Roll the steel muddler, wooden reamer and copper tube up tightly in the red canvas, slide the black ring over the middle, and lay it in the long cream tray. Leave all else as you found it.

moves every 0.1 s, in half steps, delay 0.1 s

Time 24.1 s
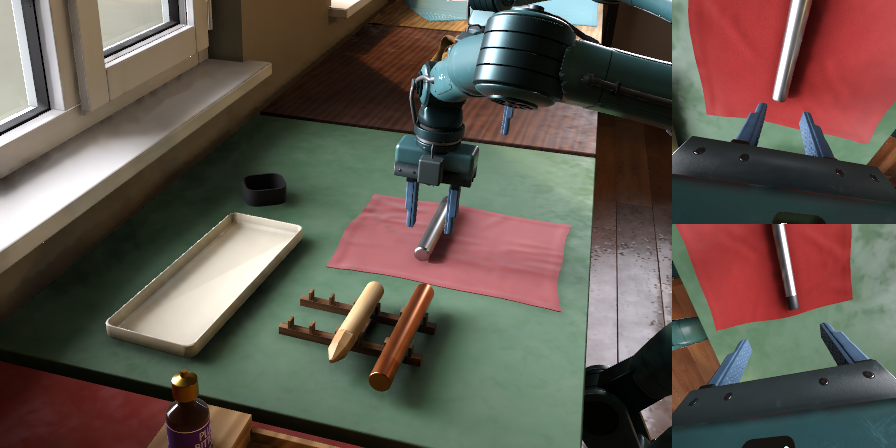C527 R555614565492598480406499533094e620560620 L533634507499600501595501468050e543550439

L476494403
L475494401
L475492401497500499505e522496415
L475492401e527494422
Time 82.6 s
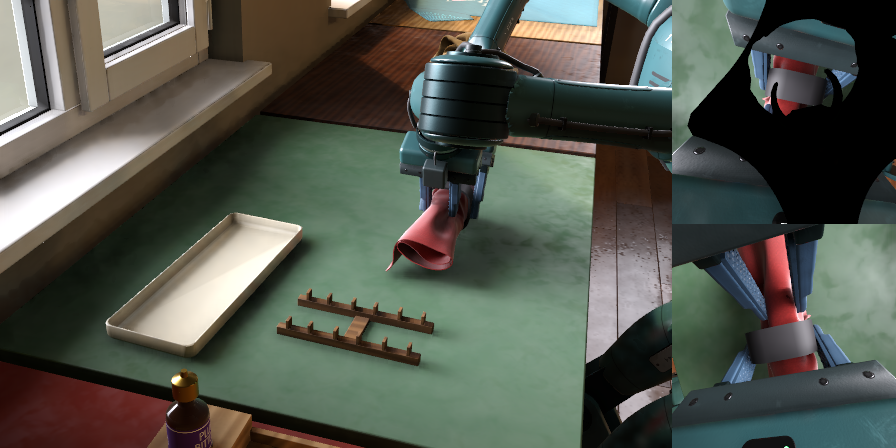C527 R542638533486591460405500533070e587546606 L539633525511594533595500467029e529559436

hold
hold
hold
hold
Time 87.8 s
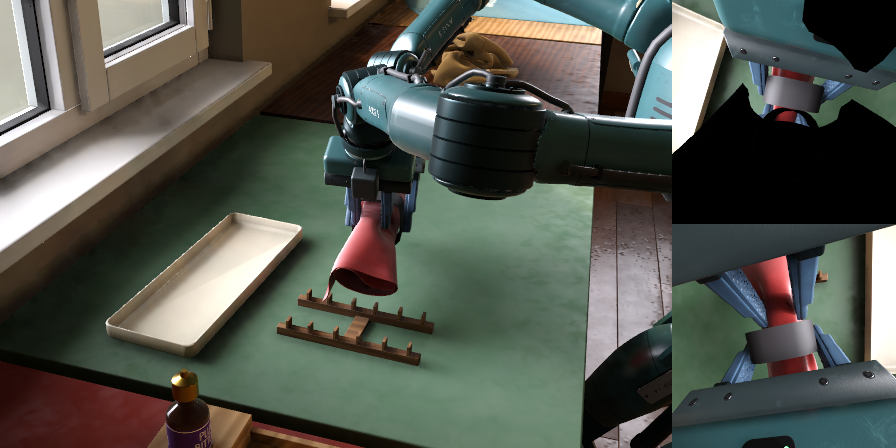C527 R513628502491591459402500521070e564549576 L511623495507594534598500480029e528557406

hold
hold
hold
R485500495501502504500 L485500495500502502500
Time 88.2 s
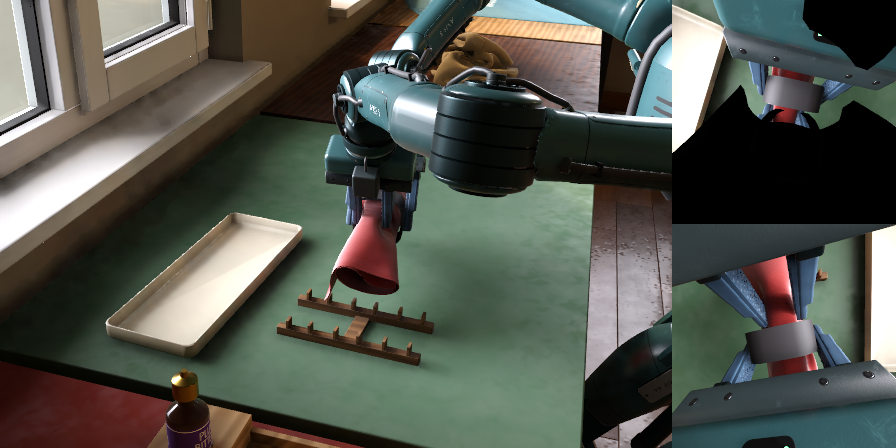C527 R513628502491591459402500521070e564549577 L511623495507594534598500479029e528557406

R465502487502504508500 L467502488501504506500
R438502478502508512500 L440504477504506511500
R418504469503510516500 L421504471505508515500
R404504466506512519500 L408504465505510517500e500514490
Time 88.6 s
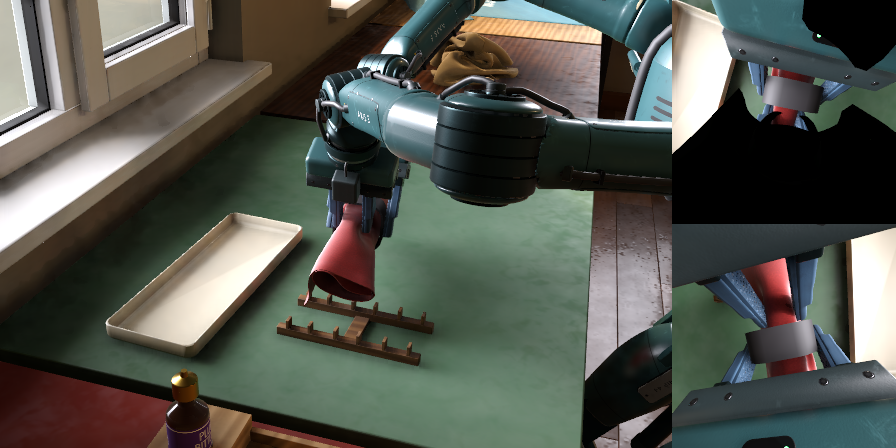C527 R501629498482590461404492525070e559550569 L500624491502594535597508475029e529560404

R399504465506512519500 L404504466506512519500e500514492
R401504475506510519500 L405504474506510519500e498520500
R407506484503508518500 L411506483505508515500e495518515
R415506503503508514500 L418508500504508511500
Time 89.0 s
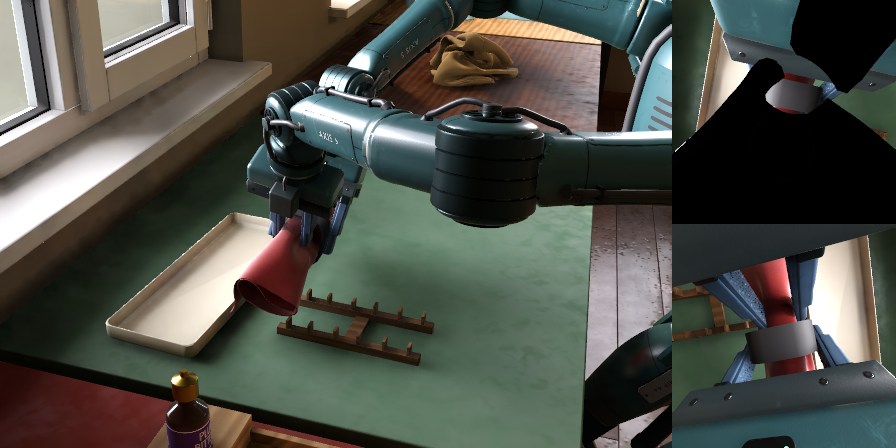C527 R480631492468589466407479532070e552555555 L480625485493592539593520468029e528564405

R423506515502506510500 L425508515504506509500
R431508522502504508500 L433512523504504507500
R437512523501504506500 L438514527502502508500
R447520521503504505500 L450518524501502506500
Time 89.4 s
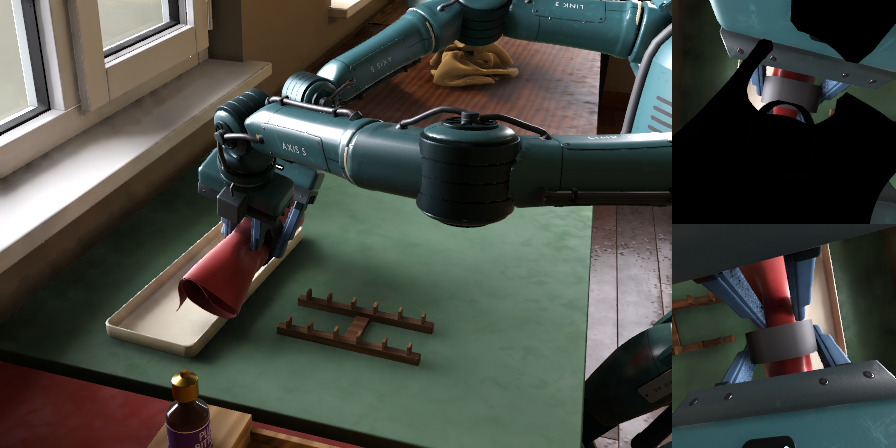C527 R465633496463587469410474535070e549564548 L464628488489591541590526465029e526569417

R460524516 L461524518
R473526509500500502500 L474528513
R481524506 L482526510
R487520505 L485522507
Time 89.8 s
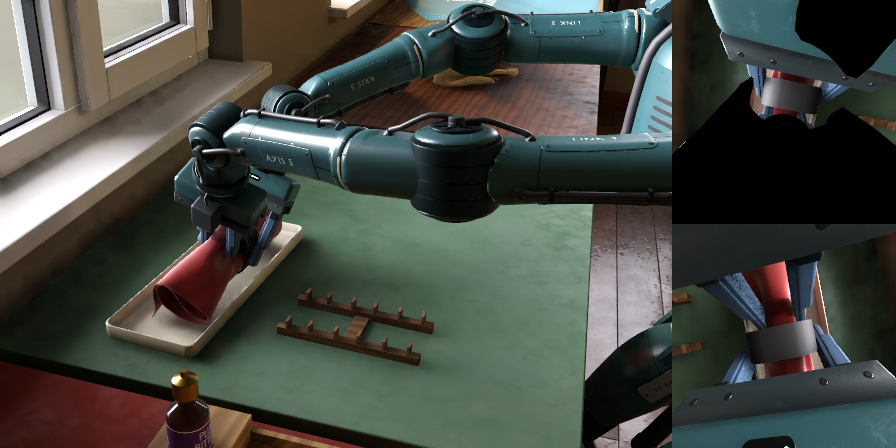C527 R459639499462587470410473535070e549573540 L458634491489590541590527465029e527574428

R489514504 L489518506
R493508504 L493516505
R496506501 L496514503
L498512500
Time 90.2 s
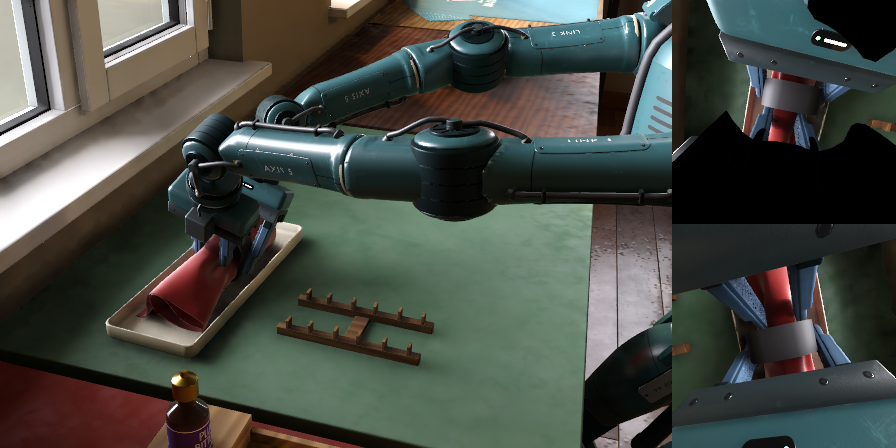C527 R457642499462587470410473535070e549576537 L456637492488590541590527465029e528577434

R498498500 L498508500
L500506500
hold
hold
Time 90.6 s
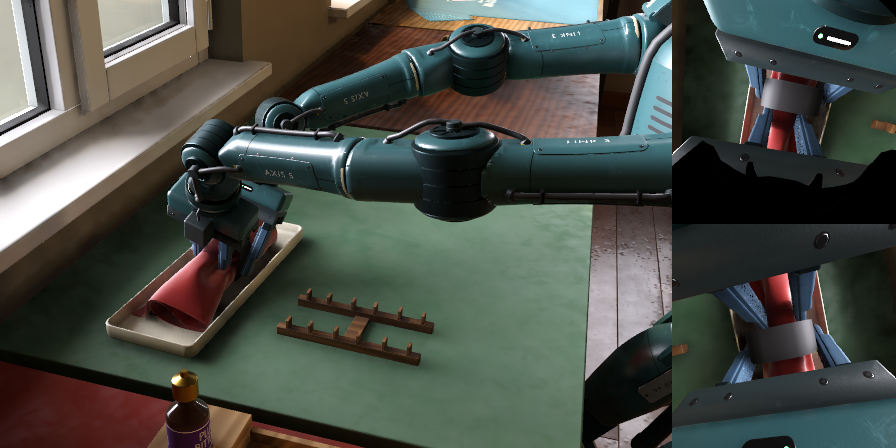C527 R457642499462587470410473535070e549577536 L456638492488590542589528465029e528578435

L500502500500500500500
hold
hold
hold
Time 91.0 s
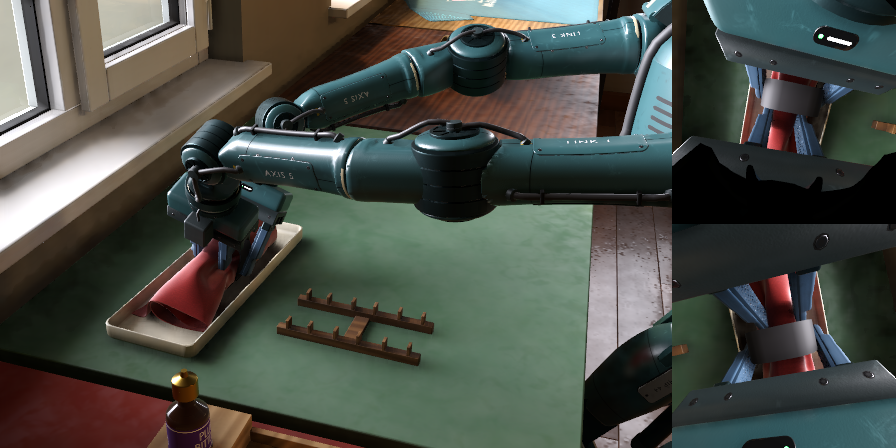C527 R457642499461587470410473535070e549577536 L456638492488590542589528465029e528578435

R500496500500500500515 L502502498500500500515
hold
hold
hold
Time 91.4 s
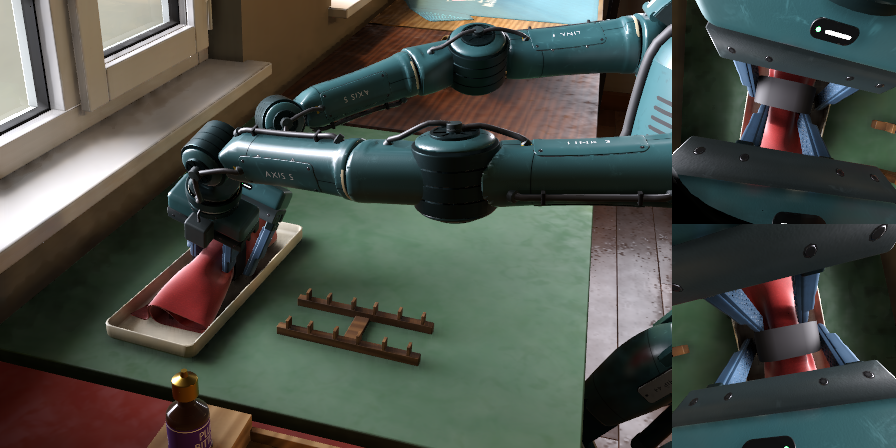C527 R457641499461587470411472535085e549576536 L456638492488590542590528465044e528578435

R502500502 L500496500
R507488503 L501484496
R510468508 L502466489
R517444513 L505444483
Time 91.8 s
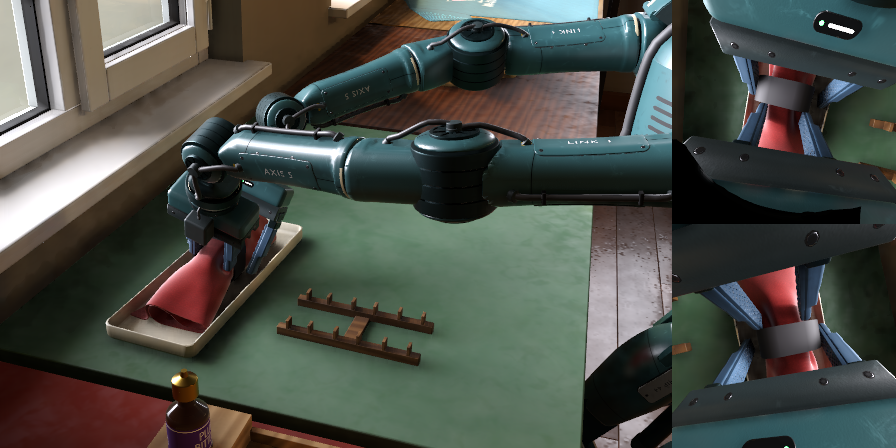C527 R458638500461587470411472535085e549573540 L456635491488590542590528465044e527576432

R526432517 L508428476e493450446
R537428521 L513426465
R549436523 L524432455
R562444524 L532442443
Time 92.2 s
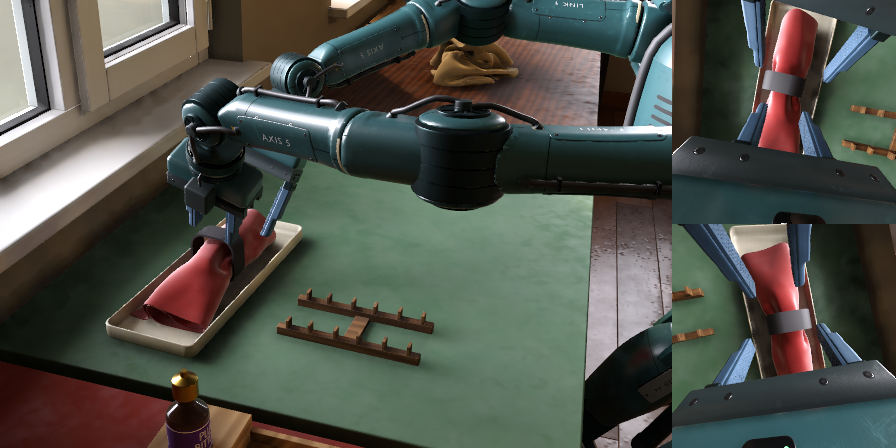C527 R465624504461587470411472535085e552558555 L459620484488590542590528465044e526566417

R570450525 L538450435
R577454528 L541454431
R577458528 L542456433
R574460526 L540456435e528472425
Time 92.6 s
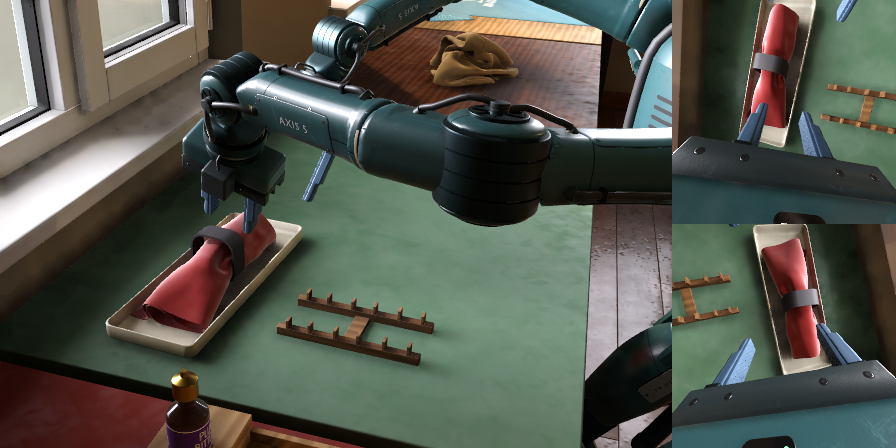C527 R481613510461587470411472535085e561544569 L468610470488590542590528465044e530560397

R564464524 L535462442
R548474517 L526472456
R529484511 L515484473
R513494504 L506494489
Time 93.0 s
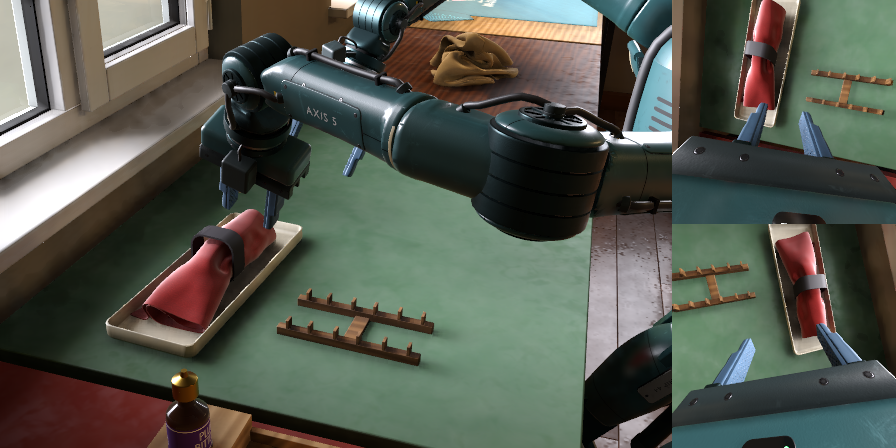C527 R492607513461587470411472535085e568538576 L474604460488590542589528465044e535557387

L501498496498500500500
R500500500 L500500500
hold
hold
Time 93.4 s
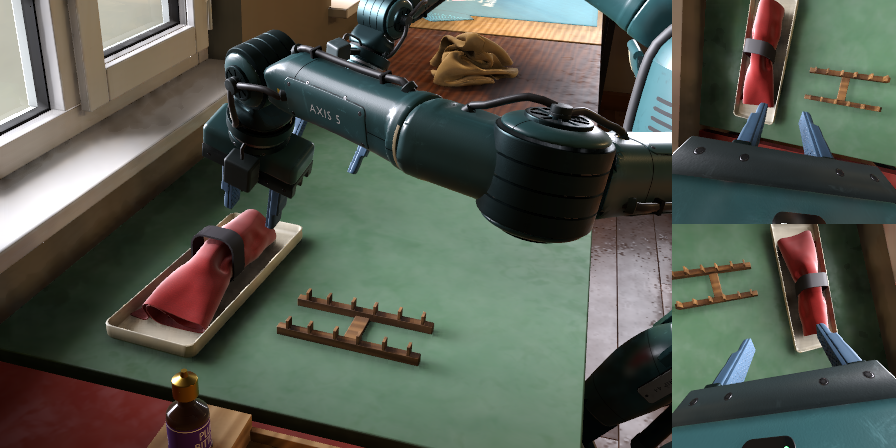C527 R492607514461587470410472535085e569537577 L474603460488590541589528465044e536557387

hold
hold
hold
hold
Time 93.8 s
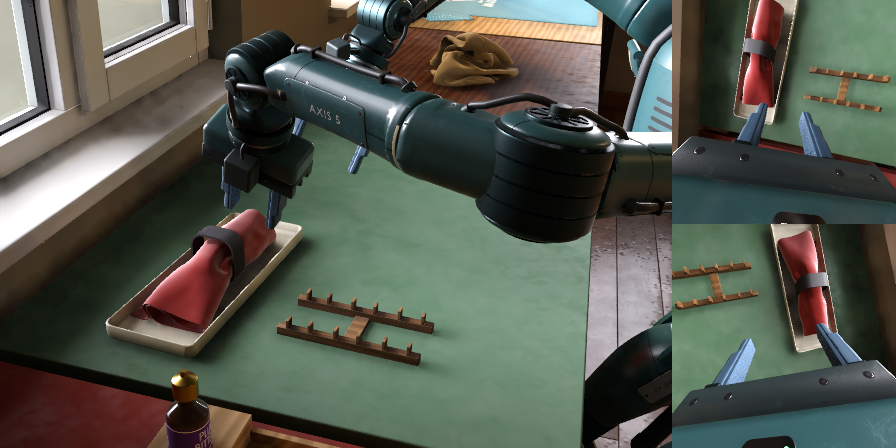C527 R492607514461587470410472535085e569538577 L474604460488590541589528465044e535557387

hold
hold
hold
hold
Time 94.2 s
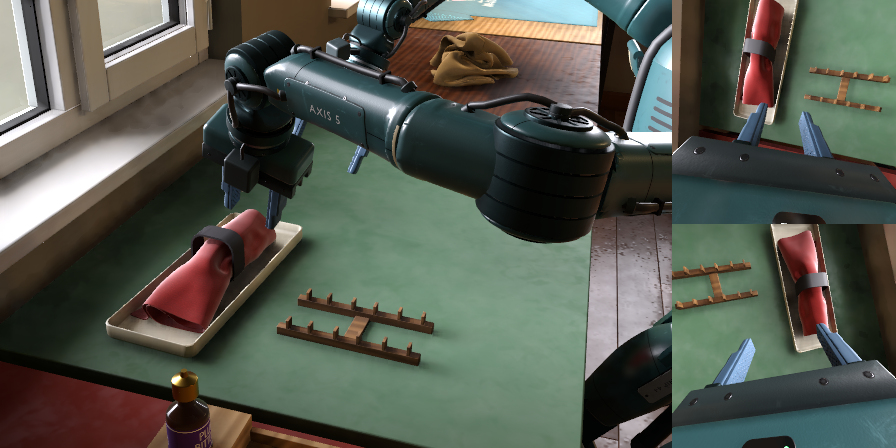C527 R492607514461587470410472535085e569538577 L474604460488590541589528465044e535557387

done
